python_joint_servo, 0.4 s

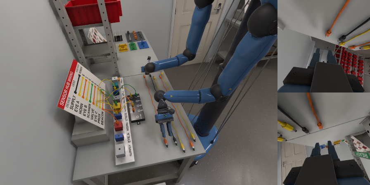R joints -7 -3 93 -51 -93 -80, 426 -345 88, 5 -77 -63, 99 -2 11, 28. L joints -15 0 90 -50 -100 -72, 426 298 89, 2 78 -63, -99 -8 -12, 28. Torso joints 817. Base. Camera 598 640 814, -7 -70 -71, -98 17 -7
right.servo_j([-0.128, -0.048, 1.618, -0.888, -1.617, -1.388])
right.gripper.move(0.028)
left.servo_j([-0.259, 0.000, 1.566, -0.877, -1.753, -1.262])
left.gripper.move(0.028)
torso.move(0.817)
base.move(0.000, 0.000, 0.000)

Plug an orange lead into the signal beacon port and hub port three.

right.servo_j([-0.138, -0.007, 1.425, -0.952, -1.561, -1.399])
left.servo_j([-0.270, 0.038, 1.374, -0.917, -1.697, -1.276])
